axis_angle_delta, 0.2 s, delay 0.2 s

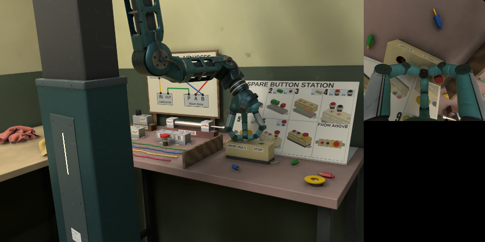R 370 -119 63, 1 -2 -100, -9 100 -2, 20, tips 0 -19 136, 15 9 136, -16 9 136. Base. Camera -522 -747 366, 68 70 -21, 71 -71 -6

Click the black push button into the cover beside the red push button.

position: 0.0 0.1 -1.6; rotation: 0.59 0.81 -0.02 0.5; gripper: 0.5; thumb: 0.0 1.6 -1.0; index: -2.0 -1.1 -1.6; middle: 1.9 -1.4 -1.7
base: 0.0 0.0 0.0
